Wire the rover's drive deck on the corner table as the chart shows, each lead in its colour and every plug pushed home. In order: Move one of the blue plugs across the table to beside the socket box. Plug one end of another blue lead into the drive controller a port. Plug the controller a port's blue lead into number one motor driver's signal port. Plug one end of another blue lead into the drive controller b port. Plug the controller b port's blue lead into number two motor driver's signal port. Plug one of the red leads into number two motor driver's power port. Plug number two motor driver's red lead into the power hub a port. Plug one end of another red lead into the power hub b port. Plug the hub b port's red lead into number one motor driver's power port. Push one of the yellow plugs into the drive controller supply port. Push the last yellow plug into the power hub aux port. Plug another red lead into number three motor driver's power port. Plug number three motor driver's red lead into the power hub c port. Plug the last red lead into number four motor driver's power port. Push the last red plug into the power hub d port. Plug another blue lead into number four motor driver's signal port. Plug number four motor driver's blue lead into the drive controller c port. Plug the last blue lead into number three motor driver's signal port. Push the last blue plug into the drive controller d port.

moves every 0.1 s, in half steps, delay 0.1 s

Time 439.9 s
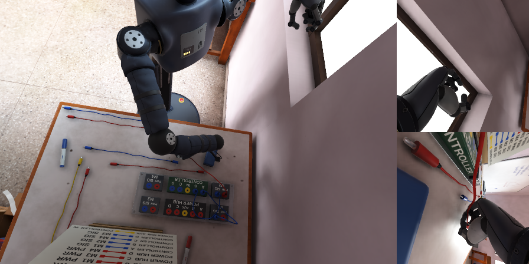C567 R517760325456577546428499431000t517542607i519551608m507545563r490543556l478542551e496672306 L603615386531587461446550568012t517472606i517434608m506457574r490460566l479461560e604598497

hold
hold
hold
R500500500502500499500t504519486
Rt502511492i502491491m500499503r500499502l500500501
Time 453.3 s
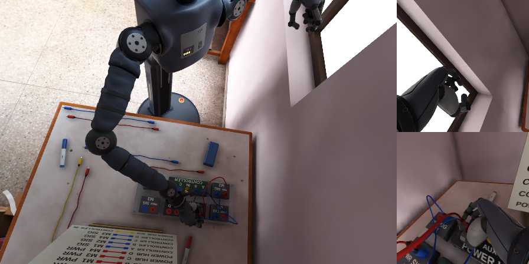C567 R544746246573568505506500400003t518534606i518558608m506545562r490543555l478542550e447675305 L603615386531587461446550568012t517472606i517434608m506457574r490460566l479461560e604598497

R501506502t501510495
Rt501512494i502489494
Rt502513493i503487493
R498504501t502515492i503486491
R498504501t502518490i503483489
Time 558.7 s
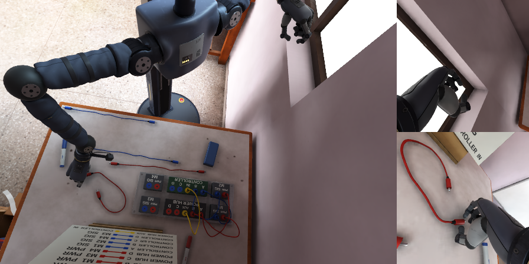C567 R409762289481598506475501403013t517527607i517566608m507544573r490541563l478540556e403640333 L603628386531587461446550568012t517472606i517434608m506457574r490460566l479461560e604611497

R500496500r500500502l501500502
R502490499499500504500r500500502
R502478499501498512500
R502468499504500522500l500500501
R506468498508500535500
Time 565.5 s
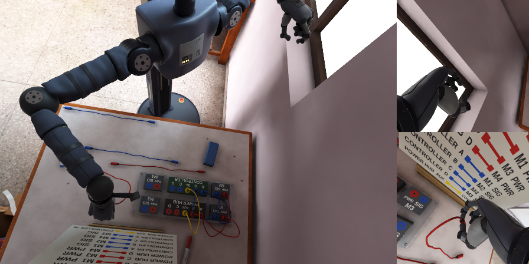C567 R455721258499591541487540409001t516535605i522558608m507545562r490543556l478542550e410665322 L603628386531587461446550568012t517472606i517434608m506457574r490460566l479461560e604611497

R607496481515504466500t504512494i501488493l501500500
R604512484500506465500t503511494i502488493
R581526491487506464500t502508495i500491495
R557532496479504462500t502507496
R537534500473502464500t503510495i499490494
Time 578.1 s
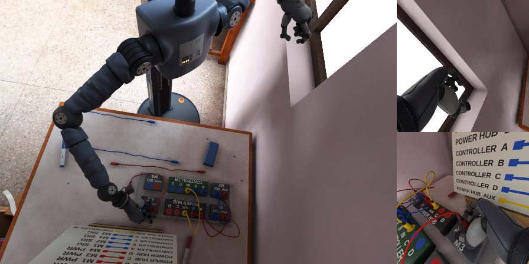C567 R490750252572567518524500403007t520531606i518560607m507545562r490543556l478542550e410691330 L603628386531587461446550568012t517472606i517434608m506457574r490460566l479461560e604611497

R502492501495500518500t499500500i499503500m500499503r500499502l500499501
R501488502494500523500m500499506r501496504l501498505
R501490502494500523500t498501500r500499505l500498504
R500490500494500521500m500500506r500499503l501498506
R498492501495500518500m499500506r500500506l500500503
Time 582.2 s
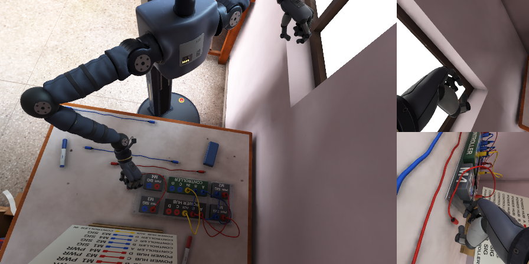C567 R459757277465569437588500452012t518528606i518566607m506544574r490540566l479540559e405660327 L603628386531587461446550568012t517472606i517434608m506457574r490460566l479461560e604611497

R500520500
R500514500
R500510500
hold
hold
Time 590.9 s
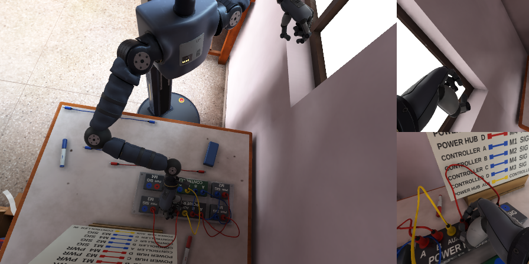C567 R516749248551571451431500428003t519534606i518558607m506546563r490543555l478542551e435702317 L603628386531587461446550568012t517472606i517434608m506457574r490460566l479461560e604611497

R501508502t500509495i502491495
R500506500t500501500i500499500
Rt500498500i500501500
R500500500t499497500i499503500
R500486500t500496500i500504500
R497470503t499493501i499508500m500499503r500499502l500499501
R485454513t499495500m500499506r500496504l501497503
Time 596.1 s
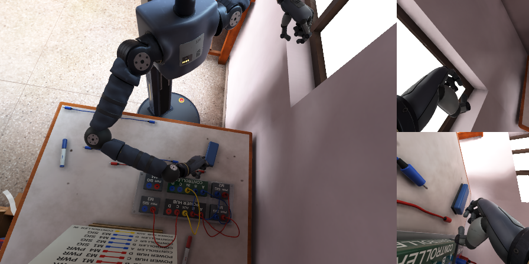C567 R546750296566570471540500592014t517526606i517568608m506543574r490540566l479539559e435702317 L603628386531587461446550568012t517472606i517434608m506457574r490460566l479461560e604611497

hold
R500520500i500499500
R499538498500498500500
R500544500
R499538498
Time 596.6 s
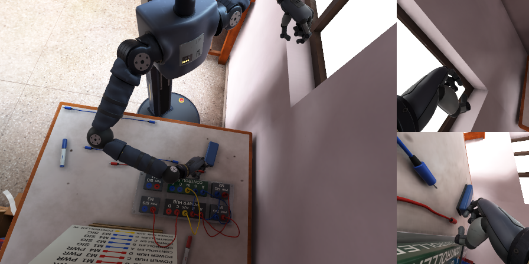C567 R546756296566570472539500592014t517526606i517567608m506543574r490540566l479539559e437705318 L603628386531587461446550568012t517472606i517434608m506457574r490460566l479461560e604611497

R500532500
R498520501
R498514501
R500510500
hold
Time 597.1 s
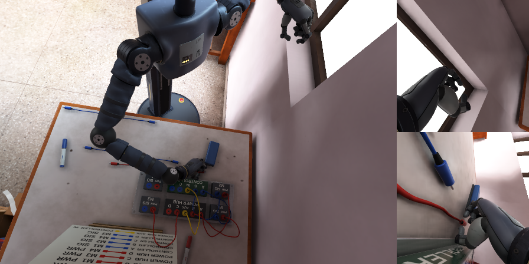C567 R546762296566570472539500592014t517526606i517567608m506543574r490540566l479539559e438708319 L603628386531587461446550568012t517472606i517434608m506457574r490460566l479461560e604611497

Rt500500501
hold
Ri500501500
Rt501504500i501496500
R500504500t501505500
hold
R500506500i500495500
hold
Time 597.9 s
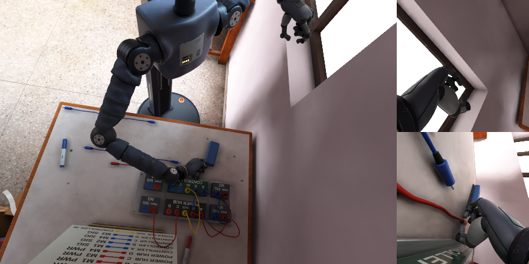C567 R546762296566569472539500592008t517531606i518564607m506543574r490540566l479539559e438708320 L603628386531587461446550568012t517472606i517434608m506457574r490460566l479461560e604611497

Rt500501500i500495500
Rt500502500i500495500
Rt500503500
Rt501503500i501495500
Rt501502499i501497499
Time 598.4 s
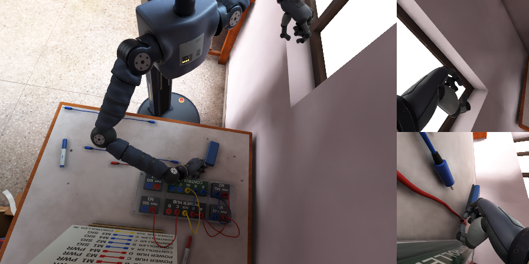C567 R546761297566569472539500592004t517533606i518560608m506543574r490540566l479539559e439708320 L603628386531587461446550568012t517472606i517434608m506457574r490460566l479461560e604611497

Rt502509496i502491495m500500498r500500497l500500498
Rt502515491i503485490m500500497
Rt502515492i503484490m500500497r500500497l501500497
Rt501516492i503482490m500500497r500500497l501501497
Rm500500497r500500497
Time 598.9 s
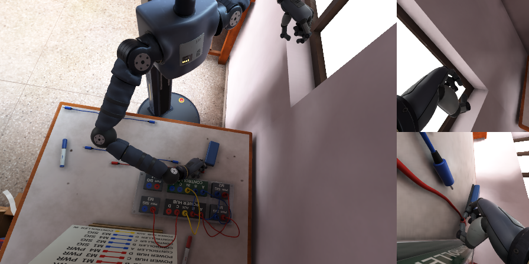C567 R546761297566569472539500592002t518535605i519560608m506543570r490540563l479539556e439708320 L604628386531587461446550568012t517472606i517434608m506457574r490460566l479461560e604611497

R497500497t501516491m500500497r500500497l500500498
R497486497m500500497r500500497l500500498
R498468499502504501500e488478489
R496448501507510502500t501512493i502486491m500500497r500501497l500501498
R490434503514518506500t500508496i501490494m500500497l500501498
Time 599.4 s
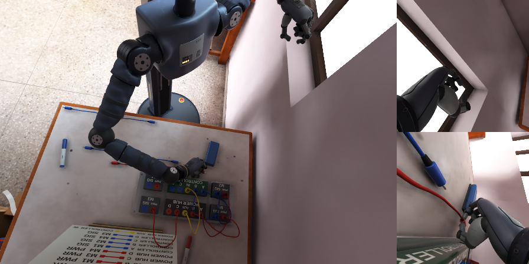C567 R545757296565571472541499591001t518535606i519559609m506543567r490540559l479540553e437706319 L604628385531587461446550568012t517472606i517434608m506457574r490460566l479461560e604611497

R484420503524528512500t500506497i500491494
R478414502529536514500m500501498r499501499l500501499
R471418502530538516500r499501499l500501499
R468424503530538518500
R465430500530538518500
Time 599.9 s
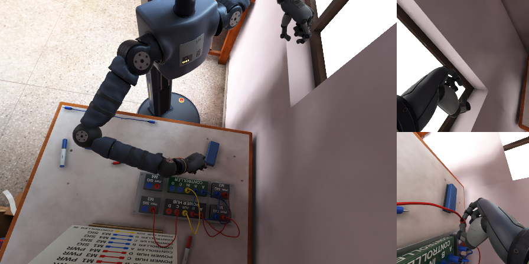C567 R538735297545585474569486571003t518534606i518559608m506544563r490542556l478542551e427690315 L603628386531587461446550568012t517472606i517434608m506457574r490460566l479461560e604611497

R460438499530540518500t501507497i502492495r500502499
R458444498531540520500
R457448496531538520500t501508496i502491494
R457450496530538518500t501510495i502489493
R457456494532538516500t500507497i501492495m500501499
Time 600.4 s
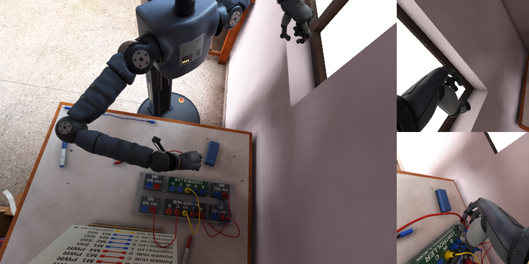C567 R526720297522597487591485537003t518534606i519559608m506544563r490543556l478542551e419677315 L603628386531587461446550568012t517472606i517434608m506457574r490460566l479461560e604611497

R455464490533536513500
R454474484535536513500
R452484479537536512500
R450496473537536512500
R450504471536536510500
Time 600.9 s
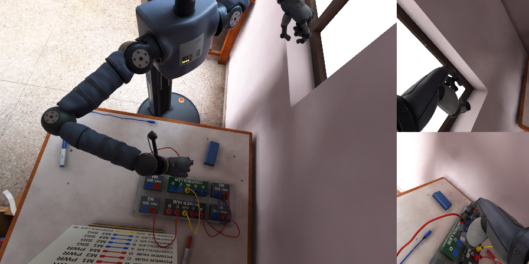C567 R513714293510599514599490500003t518534606i518559608m506545562r490543556l478542551e413669319 L603628386531587461446550568012t517472606i517434608m506457574r490460566l479461560e604611497

R450508471538538508500
R449514469538538503500
R451526468537538500500
R453542466538540495500
R458558464537540491500
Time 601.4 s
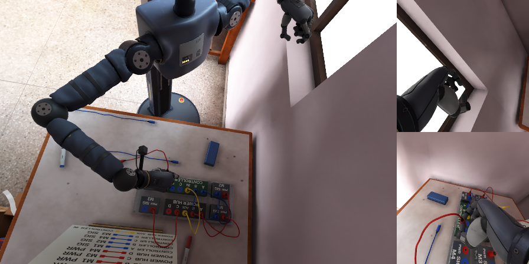C567 R501718287517590540594497467003t518534606i518559608m506545562r490543556l478542551e410664322 L603628386531587461446550568012t517472606i517434608m506457574r490460566l479461560e604611497

R460576464534540488500
R467584466529538485500
R473584470523532485500
R482572480516522489500i502491494
R491554490507510494500t501510496i503489493
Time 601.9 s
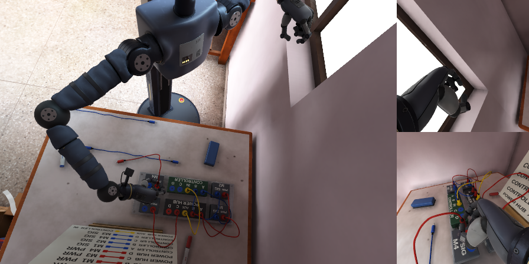C567 R493739278544572554577500437003t518534606i518559608m506545562r490543556l478542551e410670322 L603628386531587461446550568012t517472606i517434608m506457574r490460566l479461560e604611497

R499534498t500509496i502490494
Rt500507497i501492495
hold
hold
R500500500500502500500
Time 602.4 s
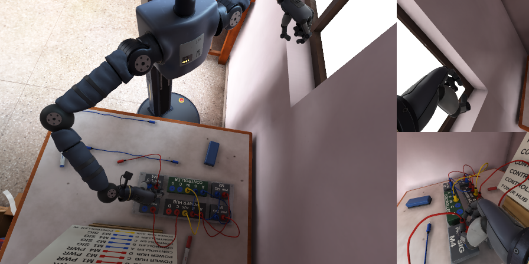C567 R493744278545571554577500436003t517534606i519558608m506545562r490543556l478542551e411673322 L603628386531587461446550568012t517472606i517434608m506457574r490460566l479461560e604611497

hold
hold
hold
hold
R500500500
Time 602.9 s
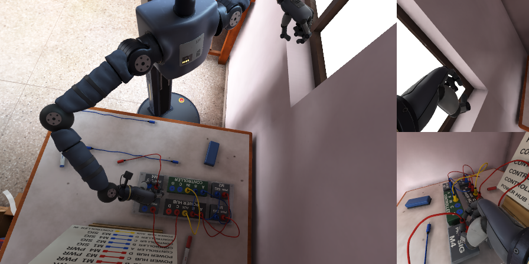C567 R493744278545571553576500435003t517534606i519558608m506545562r490543556l478542551e411673322 L603628386531587461446550568012t517472606i517434608m506457574r490460566l479461560e604611497

R500508500
R501518502e507506494
R501518502
R500512500
R500510500
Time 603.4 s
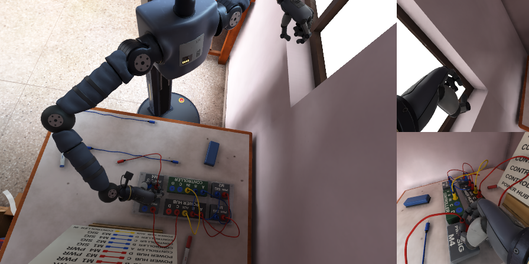C567 R493747278545571553576500435003t517534606i519558608m506545562r490543556l478542551e412674321 L603628386531587461446550568012t517472606i517434608m506457574r490460566l479461560e604611497

R500508500
R500506500t501508496i501492495
Rt501510495i501490494
Rt502512494i502489493
Rt502514493i503487492
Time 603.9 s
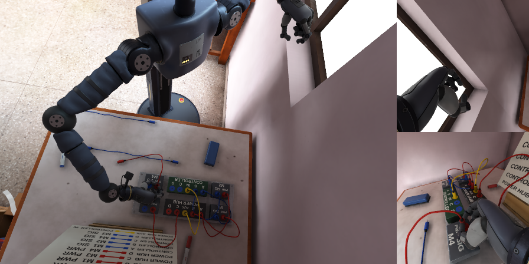C567 R493748278546571553576500435003t518534606i518558607m506545562r490543556l478542551e412675321 L604628386531587461446550568012t517472606i517434608m506457574r490460566l479461560e604611497

Rt501516492i503486491
Rt501517490i503484490
R498504499
R495506497
R495510497
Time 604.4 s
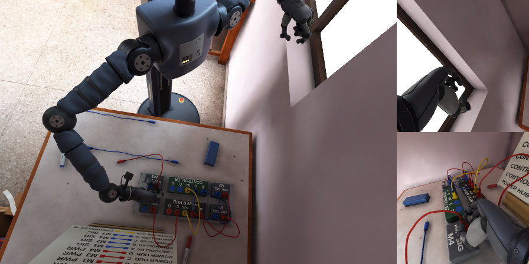C567 R493748278546571553576500435003t519534606i519558607m506545562r490543556l478542551e412675321 L604628386531587461446550568012t517472606i517434608m506457574r490460566l479461560e604611497

R498512499
R499512498
R499514498
R498514499
R496514501
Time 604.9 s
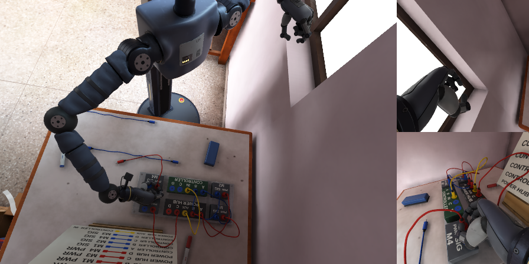C567 R493749277546571553576499435003t520534606i519558607m506545562r490543556l478542551e413676321 L603628386531587461446550568012t517472606i517434608m506457574r490460566l479461560e604611497

R497512503
hold
R499510504
hold
R498510501
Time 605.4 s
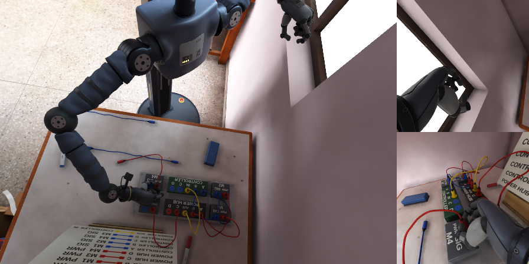C567 R493750277546571553576499435003t520534606i519558607m506545562r490543556l478542551e413676321 L604628386531587461446550568012t517472606i517434608m506457574r490460566l479461560e604611497

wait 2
Rt500515492i502487493
R500508500t500506498i501495498
R500506500500502500500t500499500i500501500
R500502500t500498500i500502500
R498490499t500496500i500504500
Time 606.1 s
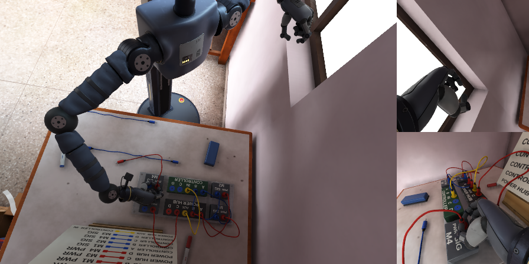C567 R493750277546571553576499435004t520533606i519558607m506545562r490543556l478542551e412676321 L603628386531587461446550568012t517472606i517434608m506457574r490460566l479461560e604611497

R496474495t500495500i500504500
R487454485t499494500i499507500m500499505r500499502l500499501
R481440476t498496500m500498507r500498506l501498505
R491426476493506506500m500499508r500498504l500499504
R508414477487512512500i499502501m500499507r500498506l500499503
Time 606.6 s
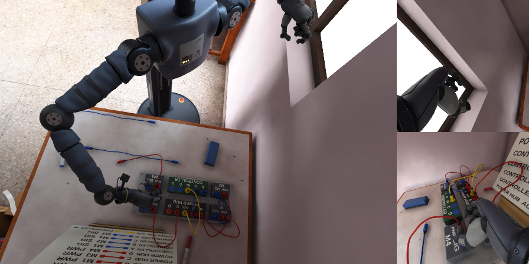C567 R490740273546572552575499434014t518526606i518566607m506544568r490542559l478540554e410669322 L603628386531587461446550568012t517472606i517434608m506457574r490460566l479461560e604611497

R519400478480516518500t499500500m500500505r500499505l501498503
R524392476479518521500r500499505l501498503
R534392465480520523500r500500502
R541404455480522525500m500500501r500500501l500500501
R550428442479522529500r500500501l500501501
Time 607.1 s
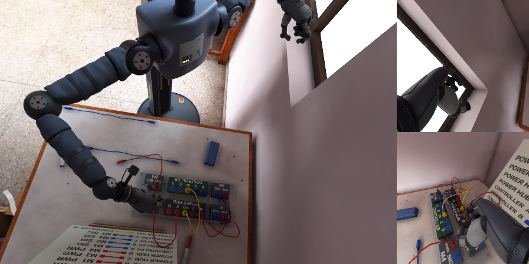C567 R496713265538587531564499423015t517526606i517568608m506544574r490540565l479538558e407660324 L603628386531587461446550567012t517472606i517434608m506457574r490460566l479461560e604611497

R553448432480524531500
R536470446478528533500l500501501e556546455
R509486474478530538500
R468494518480528537500
R433498557483526534500
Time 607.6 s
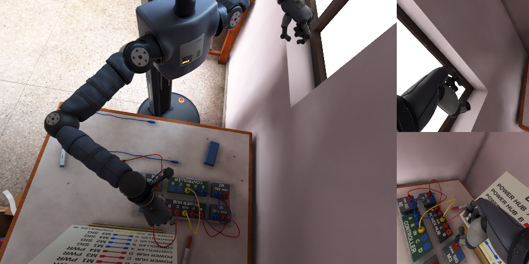C567 R503704253514599507544500410015t517526606i517568608m506543574r490540566l478539559e417669316 L604628385531587461446550568012t517472606i517434608m506457574r490460566l479461560e604611497

R414502577487522533500
R414504583491520532500
R420516582492520531500
R423528581495520533500
R431550576495522535500
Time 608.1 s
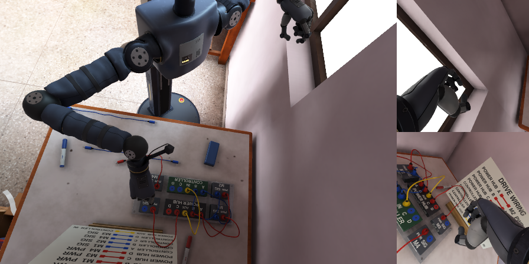C567 R481705272486599495525499403015t517526606i517568608m506543574r490540566l478539559e404654328 L603628386531587461446550568012t517472606i517434608m506457574r490460566l479461560e604611497

R437570568495522535500
R448590557497522534500
R457602546501520533500
R462606540501520533500
R462606540501520533500
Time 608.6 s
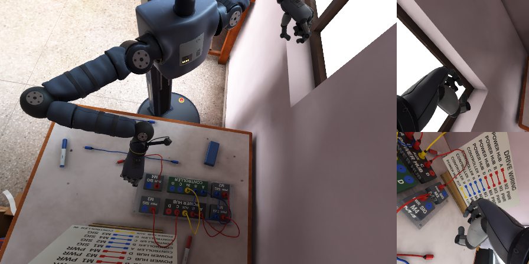C567 R465725288457590497506500400015t517526606i517568608m506543574r490540566l478539559e407662324 L603628386531587461446550568012t517472606i517434608m506457574r490460566l479461560e604611497

R460602547501520533500
R453592553503520532500
R450570556502518529500
R449546554503516524500
R459526545503512518500e510506493
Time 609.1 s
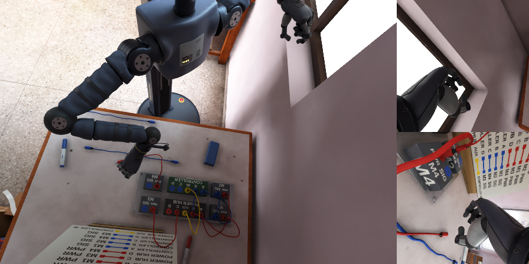C567 R452747301434575507489500401015t517526606i517568608m506543574r490540566l478539559e413679322 L603628386531587461446550568012t517472606i517434608m506457574r490460566l479461560e604611497

R472516531503508512500e515484481
R484506515500504506500e512484484
R493502506e503494495
Re502500499
hold
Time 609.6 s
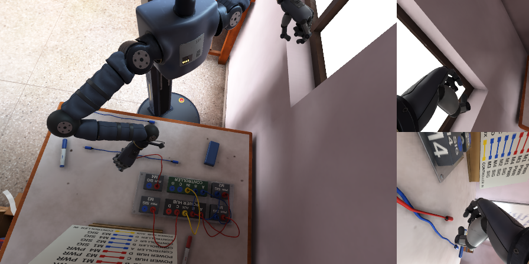C567 R446750307429570511484499401015t517526606i517568608m506543574r490540566l478539559e415677319 L604628386531587461446550568012t517472606i517434608m506457574r490460566l479461560e604611497

hold
R500520500502500499500
R500538500
R498544501
R498538501500502500500
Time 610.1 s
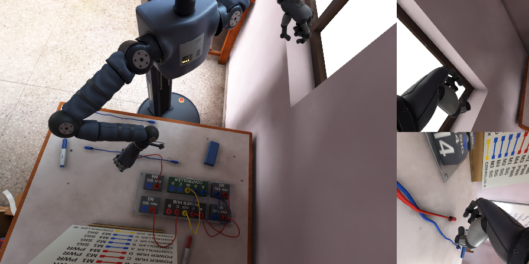C567 R446755307429570512484500401015t517526606i517568608m506543574r490540566l478539559e416680319 L604628386531587461446550568012t517472606i517434608m506457574r490460566l479461560e604611497

R500528500
R502520499500500500500
R500514500
R500510500
R500506500
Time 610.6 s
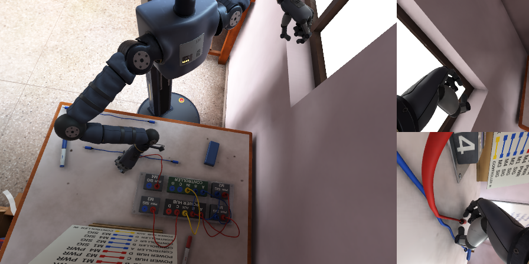C567 R446762307429569513483500401015t517526606i517568608m506543574r490540566l478539559e418683318 L604628386531587461446550568012t517472606i517434608m506457574r490460566l479461560e604611497

hold
hold
hold
R500504500t501505500i501495500
hold
hold
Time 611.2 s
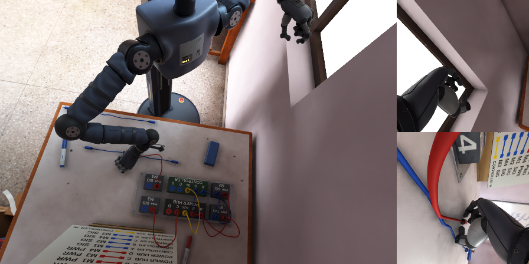C567 R446762307429569512483500401011t517529606i517566608m506543574r490540566l478539559e418683318 L604628386531587461446550568012t517472606i517434608m506457574r490460566l479461560e604611497

R501506502i501495500
hold
Rt500502500i500495500
hold
Rt501503501i501495500
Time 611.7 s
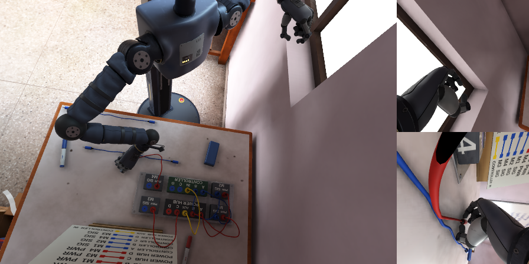C567 R446762307429569512483499401007t517531606i518564608m506543574r490540566l478539559e418683318 L604628386531587461446550568012t517472606i517434608m506457574r490460566l479461560e604611497

Ri501494500
Rt500503500i500499499
hold
Rt501501498i501496498
Rt502507496i502489496m500500497r500500498l500500498
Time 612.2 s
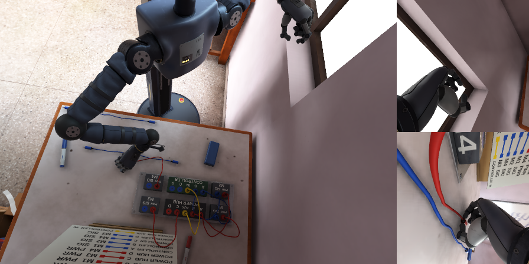C567 R446762307429569512483500401004t517534606i518563607m506543574r490540566l478539559e418683318 L604628386531587461446550568012t517472606i517434608m506457574r490460566l479461560e604611497

Rt502513493i503483492r500500497l501500497
R501504502t502515492i503483491m500500497
R501500504i503483491m500500497r500500497l501501498
R503500503m500500497r500500497l501501498
Rt502515492i502482490m500500497l500500498
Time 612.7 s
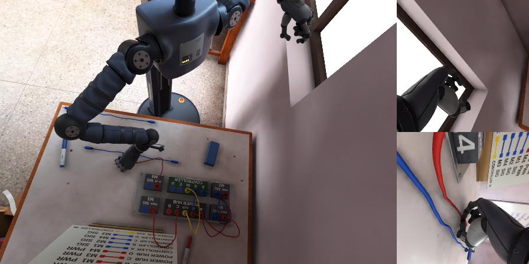C567 R446761307429570512483500401001t518536605i519560608m506544570r490540563l479540556e418683318 L603628386531587461446550568012t517472606i517434608m506457574r490460566l479461560e604611497

Rt502512493i503485491m500500497r500500497l500500498
Rt501508495i502490494m500500497l500500498
Rt500506496i502492495m500500497r500501497l500501498
Rt500506497m500500497r500501497l500501498
hold
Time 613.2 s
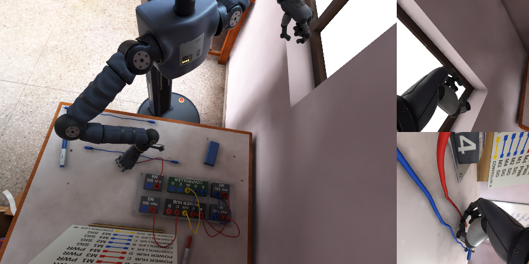C567 R446761307429569513483500401002t518535605i519559608m506544565r490541558l479541552e418683318 L603628386531587461446550568012t517472606i517434608m506457574r490460566l479461560e604611497

Rt500504499i501495498r500500499
Rt500501500i500499500m500500501r500500501l500500501
R501500502t500499500i499501500
Rt500497501i499503500l500499501
Rt500496501i499504500m500500501
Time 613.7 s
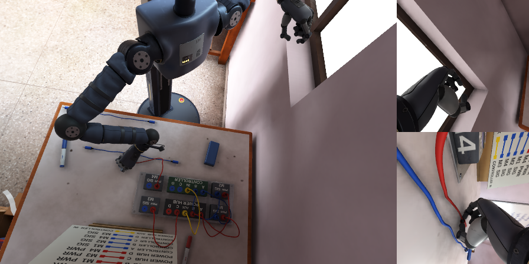C567 R446761307429569512483500401004t518533606i518561608m506544565r490541558l478541553e418683318 L603628386531587461446550568012t517472606i517434608m506457574r490460566l479461560e604611497

R500498500t500496501i500503500
R498498501t500497500
Rt500499499i500501500m500500502r500499502l501500501
R496500501m500500505l500500503
R494502502m500500506
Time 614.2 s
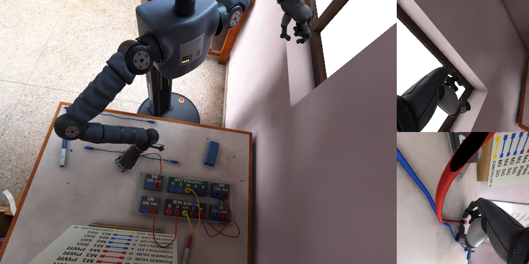C567 R446761307429569513483500401009t518529606i518564608m506543566r490540559l479540553e418682318 L603628386531587461446550568012t517472606i517434608m506457574r490460566l479461560e604611497

Rm500500506r500501504
R498504501t500500501r500500504l500500502
R498504501r500500504
R500504500m500500501l500500502
Rr500500502
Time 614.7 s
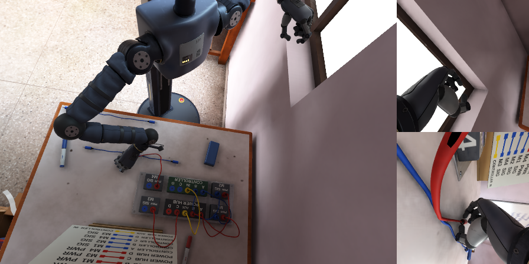C567 R445762308429569512483500401009t518530606i518564608m506543574r491540565l478540558e417682319 L604628386531587461446550568012t517472606i517434608m506457574r490460566l479461560e604611497

Rt500499501l501499502
hold
Rt500504501i501495500
R498506501t500505500l500500501
hold
Ri501495500
Rt500497500i500495500
